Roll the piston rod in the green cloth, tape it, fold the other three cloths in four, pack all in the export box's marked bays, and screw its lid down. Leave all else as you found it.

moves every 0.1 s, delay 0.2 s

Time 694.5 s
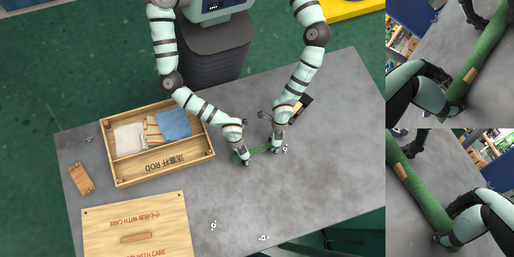C572 R555803319500600500555500417032t513516605i517561605m504560605e481744379 L588803333500600500494500600025t513480604i518442606m503442605e609710408

Rt500505500i500494500m500495500 Lt500496500i500507499m500504500
Rt500505500i500494500m499495500 Lt500495500i500503499m500504500
Rt499506500i500493500m499495500 L500498502500501500500m500504500
Rt499507499i500492499m500495500 Lt500499499m500505500
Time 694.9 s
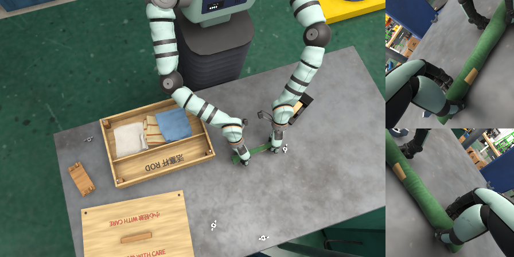C572 R555803319500600500555500417022t513520605i517555606m504555605e481744379 L588803333500600500494500600021t513480605i518444606m503447605e609710408

Rt500503499i500496499m500495500 Li500502499m500505500
Rm500494500 Lm500506500
Rm500493499 Lm500506500
Rm500493499 Lt499498500i499500500m500507499
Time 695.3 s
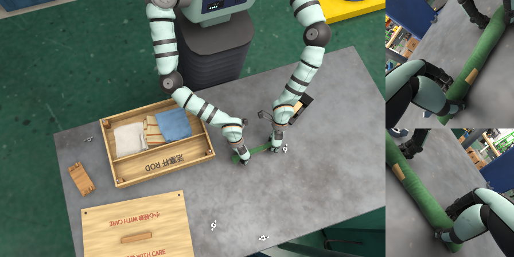C572 R555803319500600500555500416020t513519605i517553606m503551606e481744379 L588803333500600500495500600021t514481605i518445605m503450606e609710408

Ri500496499m500497498 L499499502m501503499
Rt500512498i500493498m501495497 Lt500491498i500504499m501505497
Rt500518495i500489496m501493496 Lt500484497i500508498m501507497
Rt501522494i499487495m501492496 Lt501480495i500511497m500508496
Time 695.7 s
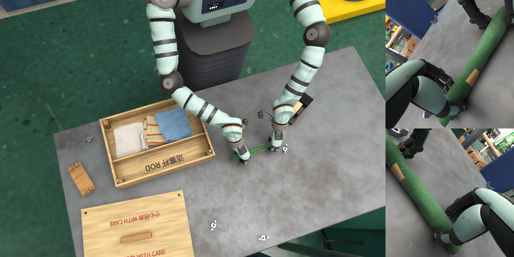C572 R555803319500600500555500417020t513518605i517552606m503549607e481744379 L588803333500600500495500600021t513482605i517445605m503452607e609710407

hold
Lm501509496
Lt500481495m501509496
Rt500516496i501491497m500494497
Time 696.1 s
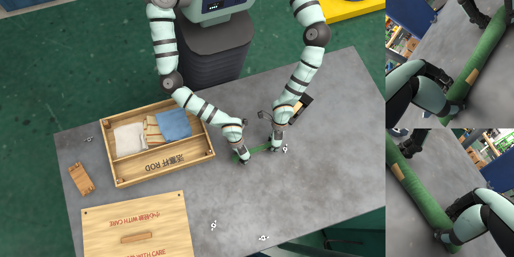C572 R555803319500600500555500416018t514519605i517551605m504549606e481744379 L587803333500600500495500600019t514481605i518447605m503452606e609710407

Rt499512497i501493498m500495498
hold
Rt499513497 L500498502
Rt500516497i499491497
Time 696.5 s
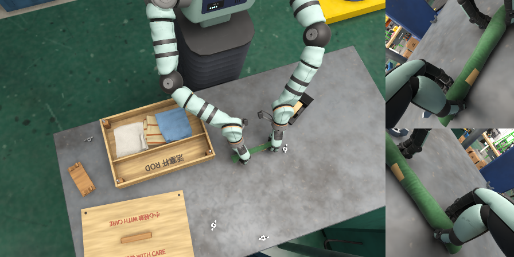C572 R555803319500600500555500416019t514518605i518551606m503548606e481744379 L587803333500600500495500600019t514481605i518447605m503452606e609710407

R500496502t500517496i499490497m500494498 L500496502
R500493502t500519495i499489496m500493497 L500493502
R499490501t500517496i500490497m500494498 L500489502t500480495
R499486501t500515496i500491497 L499486502
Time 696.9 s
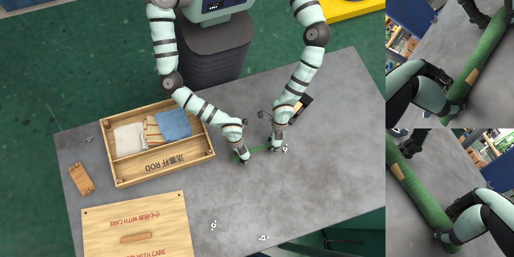C572 R555803319500600500555500416018t514519605i517551606m503549606e480744379 L588803333500600500495500600019t515481605i518447605m503452606e609709408

R499485502t499514497i500492498m501495498 L499485502
R500485502t500515496i500491497 L499486503i499511497m501510496
R500486502t500517496i500490497m501494497 L500486502
R500487501t500519495i500489496m500493497 L500486502
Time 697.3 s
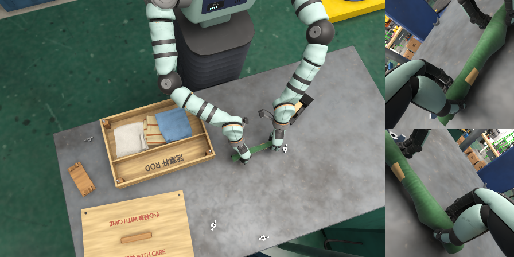C572 R554798319500600500555500416019t514519605i517551606m503549606e479743378 L587798333500600500495500600019t515480605i518446605m503451607e610705408

R500489501t500520495i499488496 L500489502i500511496
R500491502t500521494i499487495m500492496 L500491502t499480494m501511495
hold
L499497502
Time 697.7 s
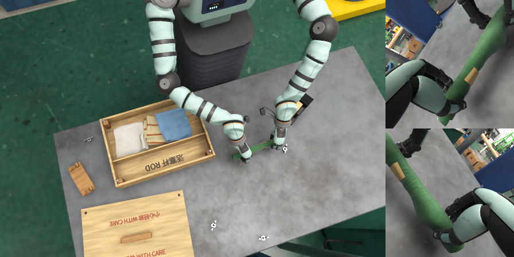C572 R555794319500600500555500416018t514519605i518551606m503549606e478742377 L588794333500600500495500600019t515480605i517447606m503451607e611702408

hold
hold
R499493503 L499493503
R499487505500501500500 L499487505
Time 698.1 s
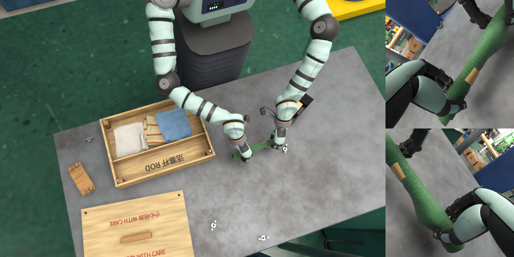C572 R555793319500600500555500416018t514519605i518551606m503548606e478742377 L588793333500600500494500600019t515480605i517447605m504452607e611701408

R498481507e495493496 L498481507500501500500
R497478509500501500500e493492495 L498478508
R497476511500501500500 L497477509500502500500
R497477512500501500500 L497477510
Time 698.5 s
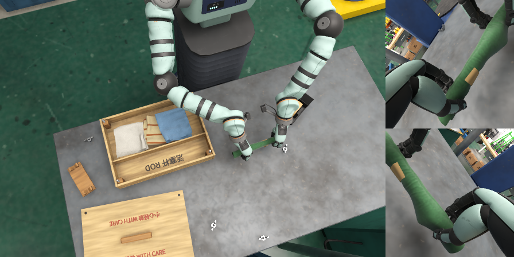C572 R554787322500600500554500416018t514519605i518551606m503548606e475740376 L587787335500600500495500600018t515480605i518447605m504451607e614695409

R496479514500501500500 L496479513500502500500
R495482517500501500500m501493497 L495482516
R494484519500502500500 L494483517500501500500
R494484520 L494484518500502500500
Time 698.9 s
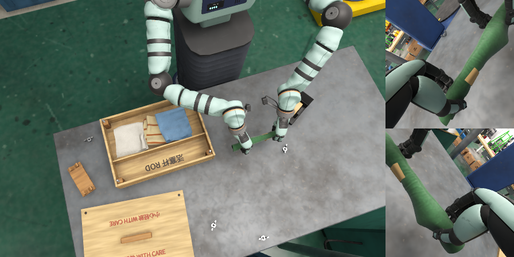C572 R552778327500600499552499415018t514519605i518551606m503548606e470739375 L585778339500600500498500600018t516480605i518447605m504451607e617688412

R494484519501501500500 L495484518
R495485518501501500500 L495486518500502500500
R496489515500501501500 L496489514
R498492510500501501500 L497492509
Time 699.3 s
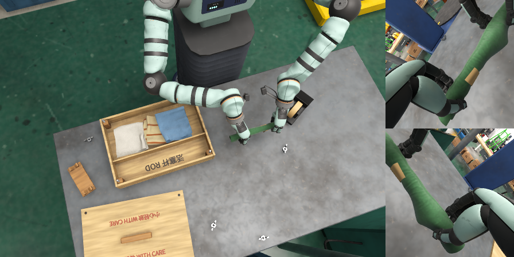C572 R549772335501600500550499413018t514518605i518551606m503548606e466739375 L583772347500600500500500600018t516480605i517447605m504451607e621682415

R499495505
hold
hold
hold
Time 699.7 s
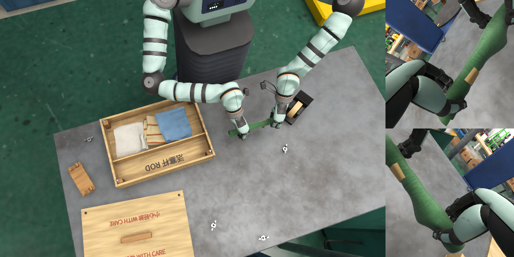C572 R549771337500600500549500413018t514518605i518551606m503548606e465738375 L582771349500600500501500600018t516480605i517447605m504451607e622681416

L500497502
hold
hold
R501498502
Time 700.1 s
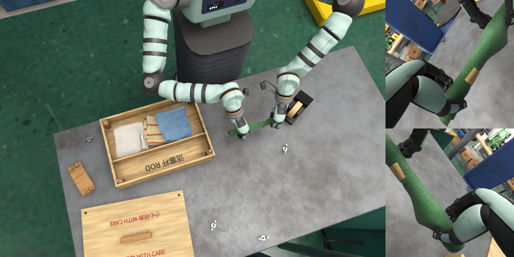C572 R549771337500600500549500413018t515519605i518551606m503548606e465738375 L582771349500600500501500600018t516480605i517447605m504451607e622680416

hold
hold
hold
R500497502
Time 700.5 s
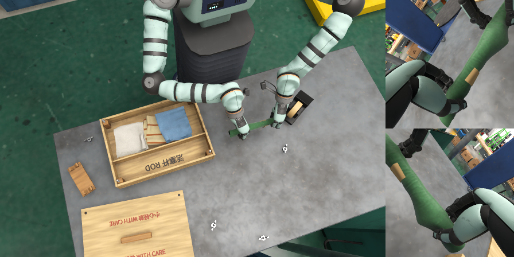C572 R549771337500600500549500413018t514519605i518551606m503548606e465738375 L583771349500600500501500600018t516480605i517447605m504452607e622680416

hold
hold
hold
B500495500
B500486500
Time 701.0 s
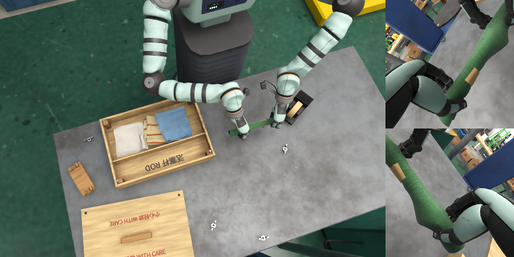C572 R549771337500600500549500413018t514519605i518551606m503548606e465738375 L583771349500600500501500600018t516480605i517447605m504452607e622680416

B500476500
B500466500
B500457500
B500450500
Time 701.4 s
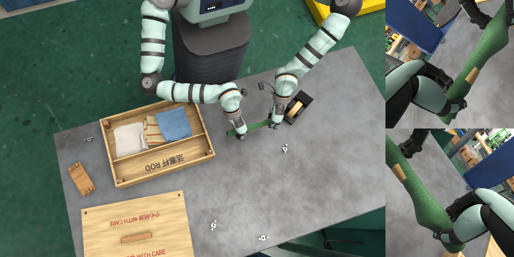C572 R541771335499600500549500413018t514519605i518551606m503548606e456738372 L574771346500600500501500600017t516480605i517447605m504452607e612680412

B500444500
B499439500
Lt498481495 B499435500
B500433499
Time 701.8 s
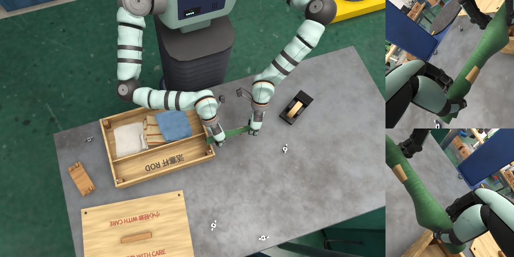C572 R520771328500600500549500413018t514519605i518551606m503548606e433738364 L554771339500600500501500600017t516479604i517447605m504453607e589680405

B500433499
B500434500
B500437500
B500441500
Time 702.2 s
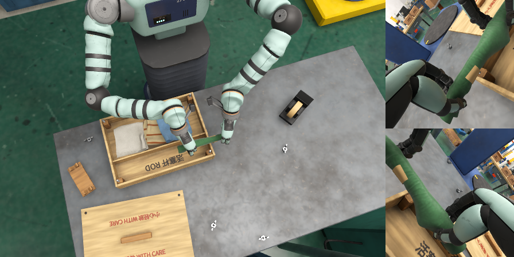C572 R492771318500600500549500413018t514519605i518551606m503548606e405738355 L525771330500600500501500600016t517479605i517446605m504454606e561680396

B500446500
L502498503m500506497 B500453500
B499462500
B499470500
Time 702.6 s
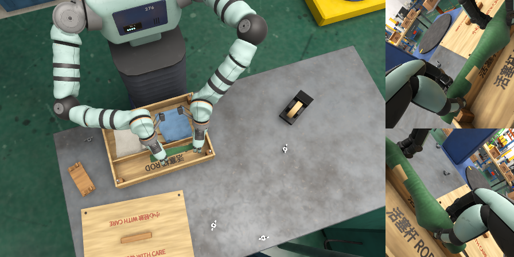C572 R465771310500600500549500413018t514519605i518551606m503548606e382738348 L499771321501600500501500600014t517478605i517446605m504456605e539680388

B500480499
Li500513496 B500490500
hold
hold
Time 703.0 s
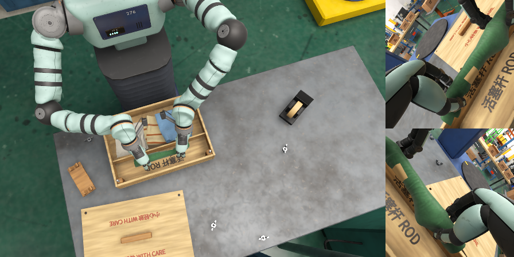C572 R456771307500600500549500413018t514519605i518551606m503548606e374738345 L489771318501600500501500600012t517477604i517445606m503459604e530680385

Lt498483495
hold
hold
Lt498483495i499514496m500503499
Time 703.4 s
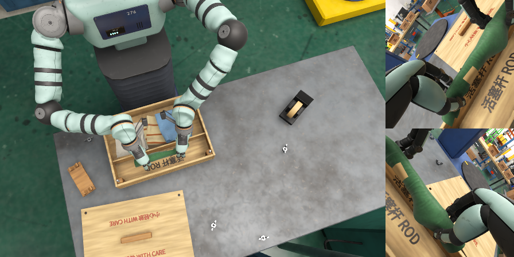C572 R457771307500600500549500413018t514519605i518551606m503548606e373738345 L491771318500600500501500600011t517476604i518445606m503460603e530680385

hold
hold
Lt498483494
Li500515495
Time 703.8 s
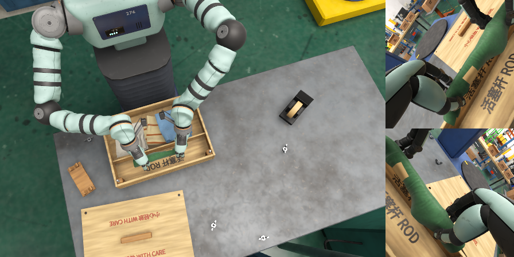C572 R456771307500600500549500413018t514519605i518551606m503548606e373738345 L490771318500600500501500600010t516476605i517445606m503461603e529680385

hold
hold
Lt498483495
R500499502 L499499502
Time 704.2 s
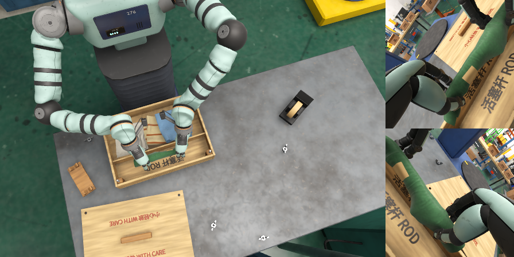C572 R457771307500600500549500413018t514519605i518551606m503548606e373738345 L490771318500600500501500600010t516476604i517445606m503461603e530680385

R500503502 L500503502
R500508502 L500509501m501502499
R500513501 L500514501t498482494
R500517501 L499517502
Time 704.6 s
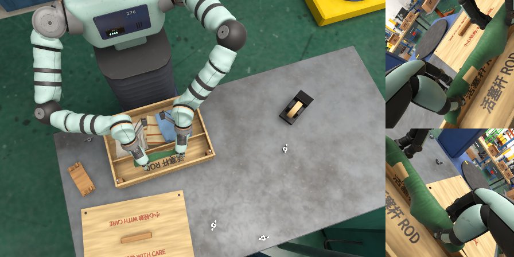C572 R457773307500600500549500413018t514519605i518551606m503548606e373740345 L490773318500600500501500600008t515475604i518446606m503462603e530682385

R500518502 L499518502m500503499
R500518502 L500518501
R500517502 L500518501
R500518502 L499519502
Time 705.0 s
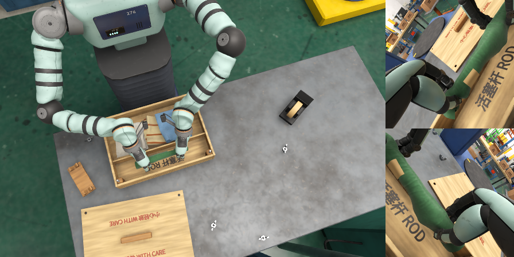C572 R456781307500600500549500413018t513519605i518550606m503548606e373743348 L490781318500600500501500600001t513470603i518451604m504461604e530690383

R500518501 L499519502i499510497
R500515501 L500516501e495515496
R500510502 L500510501
R500505502 L499505502t501487496
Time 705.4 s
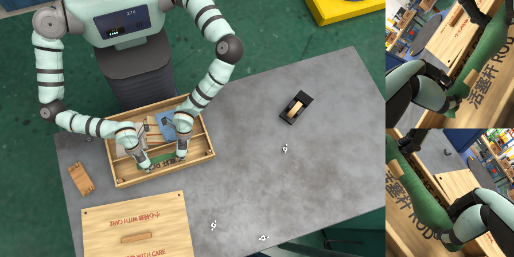C572 R456790307500600500549500413018t513519605i518550606m503548606e373747350 L490790318500600500501500600001t513470603i517452605m504461604e529697382

Lm500504499
Li500508497m500504498
L500498501t501487496m501505498
Li500508497m501506497
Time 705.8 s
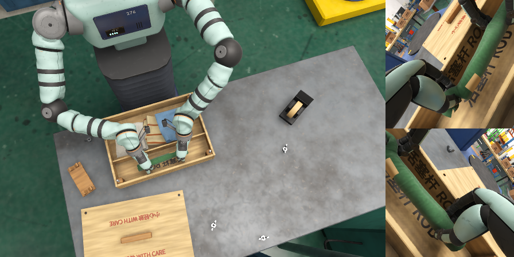C572 R456793307500600500549500413017t513519605i518550605m503548606e374748351 L490792318500600500501500600000t513469603i517455604m503461605e529699382

hold
Lt501487495
hold
Lt501486495
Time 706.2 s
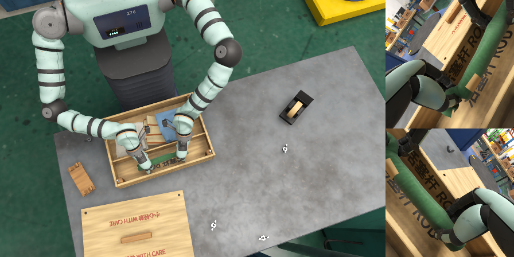C572 R456793307500600500549500413017t513519605i518550605m503548606e374748351 L490793318500600500501500600000t514468604i518455604m503461605e529699382

hold
hold
Li499509497
hold
Lm501507497
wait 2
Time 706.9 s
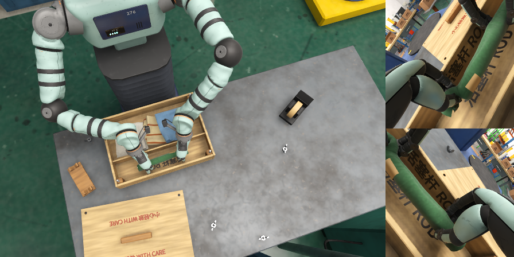C572 R457793307500600500549500413017t513519605i518550605m503548606e374748350 L490793318500600500501500600000t514468604i517455605m503461605e529699382

hold
hold
Lt500485494
hold
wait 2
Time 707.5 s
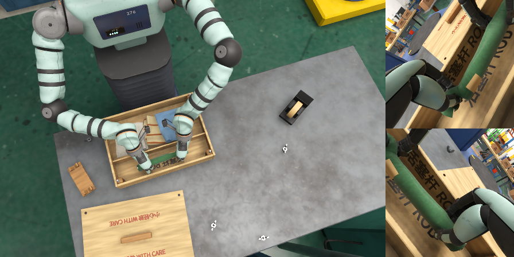C572 R457793307500600500549500413017t513519605i518550605m503549606e374748350 L490793318500600500501500600000t514469604i517456605m505461606e529699382

L500498502
R502498502 L502499503
R505499503 L505500503
R509500504 L509501504
R511501505 L511501505
R512501506 L511502506
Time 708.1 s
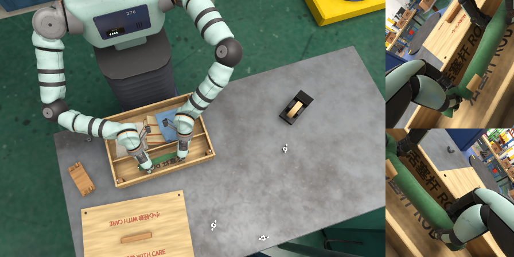C572 R458793308500600500549500413017t513519605i518550605m503549606e376748351 L492793319500600500501500600000t514469604i517456605m505461606e531700383

R512502506 L511502506
R510505506 L509504506
R507507506 L507507507
R504508507 L503508507
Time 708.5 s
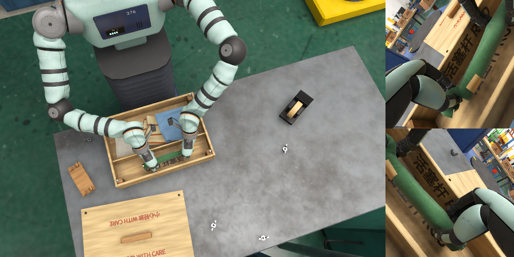C572 R464795310500600500549500413017t513519605i518550605m503549606e380749352 L497795321500600500501500600000t514469604i517456605m505461606e535701385

R501508508 L500508507
R499505507 L499506506
R499502505 L499503505
hold
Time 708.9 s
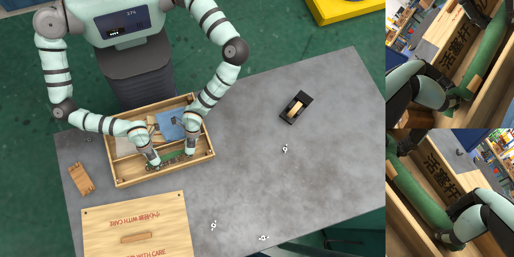C572 R465799312500600500549500413017t513519605i518550605m503549606e381752353 L498799323500600500501500600000t514469604i517456605m505461606e536705387

R500499501
hold
hold
hold
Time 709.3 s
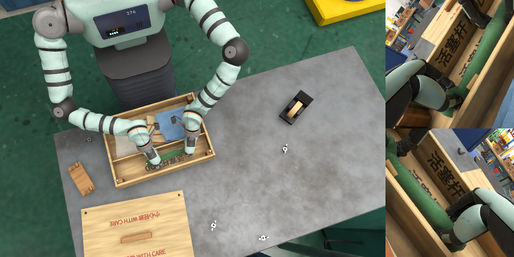C572 R465800313500600500549500413017t513519605i518550605m503549606e381752353 L498800324500600500501500600000t514469604i517456605m505461606e536705387

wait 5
R499499501t501518496i499491497m500495498 L499499501t500488495i500505497m498504497
Rt500508498i500502499m500505499 Lt499500499i500494500m498493500
Rt500497500i500512500m500513499 Lt498512501i501484501m499482501
R500498501t500493500i500514500m500513499 Lt499517501i500481501m500479500
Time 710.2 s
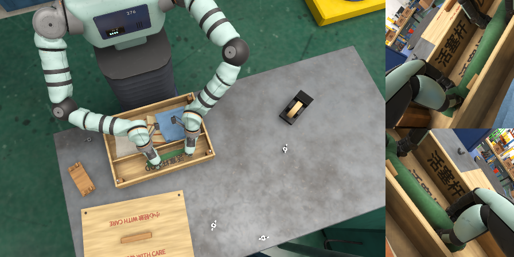C572 R464800313500600500549500413018t513520605i518551606m503550606e381752354 L498800324500600500501500600000t514468603i517455604m504461605e536705387

Rt500491500i500513499m500515499 Lt499518501m500483500
Rt500494500i500507500m500508500 Lt500509500m500489499
Rt500498500i500502500 L500499501t500503500
Rm500505500
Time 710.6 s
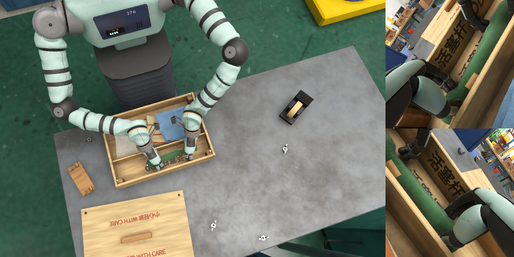C572 R465800313500600500549500413038t513513605i518566605m503563605e381752354 L498800324500600500501500600034t513485605i517437605m503440606e536705387

Lm500498500
hold
Rm500505501
Lm500498500
hold
Rm501505500
Lm500497500
R500495499 L500496500
R500491499 L500491500
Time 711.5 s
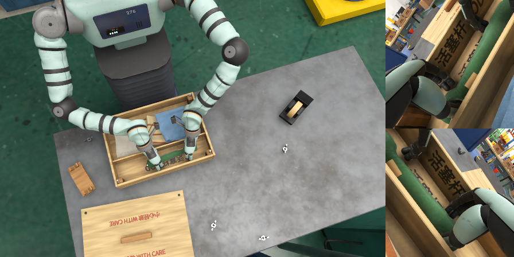C572 R464800313500600500549500413040t513513605i518566605m504565606e381752354 L498800324500600500501500600036t513485605i517436605m504437605e536706387

R500485499m500504499 L500485500e499485499
R500480499 L500481500
R498478499m499505499e498491492 L501479500m499497500
R496478498 L502480501
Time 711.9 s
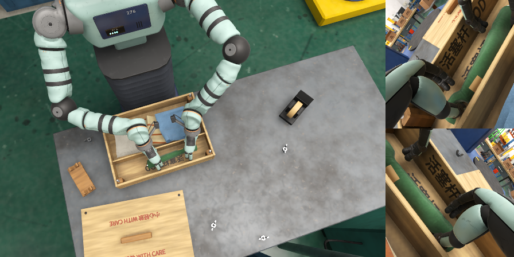C572 R465795313500600500549500413040t513513605i518566605m504565605e380751353 L498795324500600500501500600036t513485605i517436605m504436605e537701387

R493479498m499499500 L503482502m500501500
R489480498m500496501 L504483503
R487482498 L504485504
R487483498 L505486504m500501500
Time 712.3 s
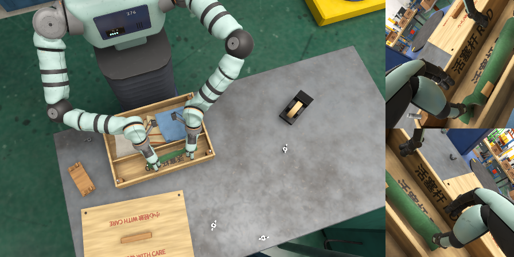C572 R461786312500600500549500413041t513513605i518566605m503567605e377747350 L500787325500600500501500600037t513485605i517436605m503435605e538694388

R487483497m500499500 L505486503
R487483496 L506486502
R489486497 L505489502
R492491498 L503492502
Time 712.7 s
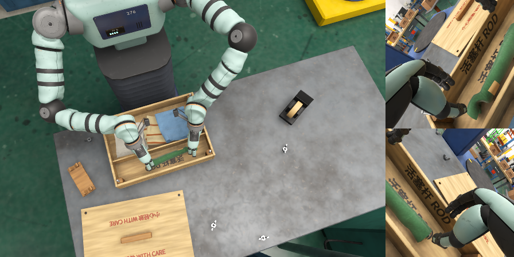C572 R456780310500600500549500413040t513513605i518566605m504566605e372744348 L502782325500600500501500600037t513485605i517436605m503436605e540689391

R495494500 L502495502
hold
hold
hold
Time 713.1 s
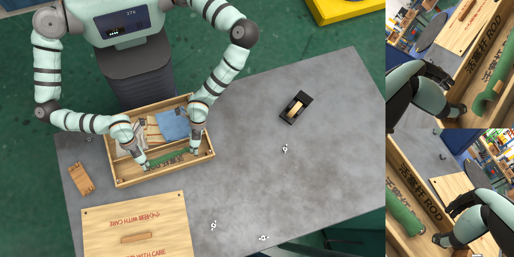C572 R454778310500600500549500413040t513513605i518566605m504566605e370743348 L503780326500600500501500600037t513485605i517436605m503436605e541688392

hold
hold
R499499500 L498499500
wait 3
R500498501501503500500 L498498501t500503500i500497500m500497500
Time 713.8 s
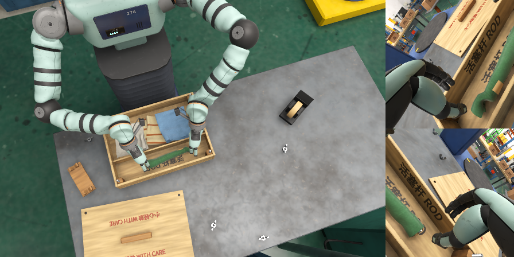C572 R454778309500600500549500413040t513513605i518566605m504566605e370743348 L503780325500600500501500600037t513485605i517436605m503436605e540688391

R499498500502507500500 L496498501500499500500e495499496
R498497499504511500500 L493499500t500503500e494500495
R497497499505515501500 L491499499500499500500e493501494
R496497499505516501500 L490499498500499500500e493502494
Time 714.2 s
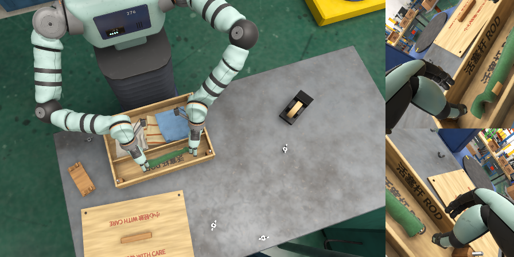C572 R453778309500600502543502410040t513513605i518566605m504566605e372743348 L502780325500600500500500600041t513487605i517434605m503434605e539687390

R496497499505516501500 L491499498500498500500e493503494
R497497499505516501500 L491499499e494502495
R497497499505516500500 L490499500499499500500e493500495
R497497499505516500500 L490499499e492502494
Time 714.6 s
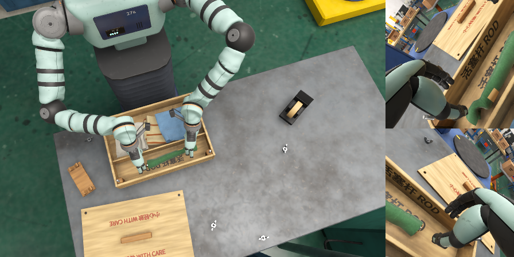C572 R452777308500599511519511402040t513513605i518566605m504566605e377744347 L498780324500600500498500600042t513488605i517433605m503433605e536688388

R497497499505516501500 L490498499500499500500
R497499500505515501500 L490500500500498500500
R497498499505515500500 L491500499
R497498499505516499500 L491500499500499500500
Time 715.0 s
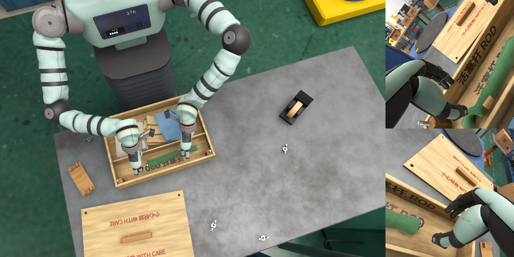C572 R451777308503598518495518402040t513513605i518566605m504566605e381743347 L493781323500600500496500600042t513488605i517433605m503433605e533688386

R497500500506516498500 L492500499
R497501500506515497500 L492500499500499500500
R497501500506515497500 L492501499
R497502500506515496500 L493502500500499500500
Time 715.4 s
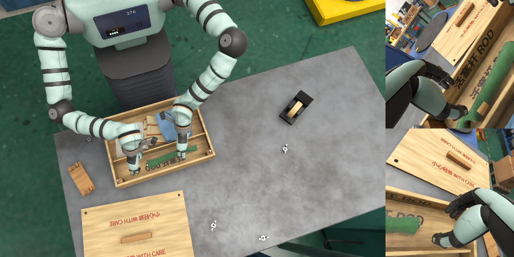C572 R450777307511596526473528408040t513513605i518566605m504566605e384743347 L490781322500600500495500600042t513488605i517433605m503433605e531690384

R498502500506515495500 L494502500
R498503501506515495500 L494502500500499500500
R498504502506514495500 L494503500
R498504501506514494500 L494503500499499500500
